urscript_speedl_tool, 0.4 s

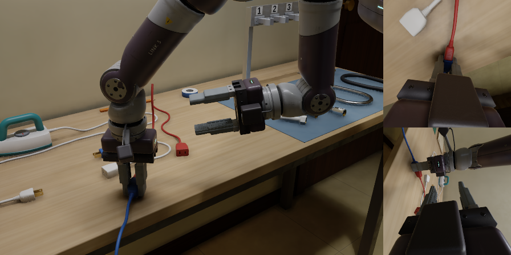R 11 285 658, -99 16 -4, -16 -99 -6, 55. L -116 426 620, 1 100 4, 100 0 -10, 20. Camera 1224, 0 43 90, 100 1 0

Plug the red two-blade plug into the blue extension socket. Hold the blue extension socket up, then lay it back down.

speedl(in_tool([0.000, 0.000, 0.000, 0.00, 0.00, 0.00]), a=5) # right
rq_move(107) # right
speedl(in_tool([0.001, 0.000, -0.001, 0.01, -0.01, 0.00]), a=5) # left
rq_move(121) # left
